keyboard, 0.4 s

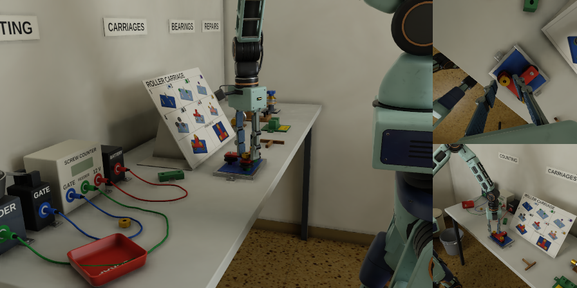R 81 332 1085, 1 100 1, -63 0 78, 43. Base. Camera 1206, -1 28 96, 100 3 0

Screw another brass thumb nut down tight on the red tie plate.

> q46
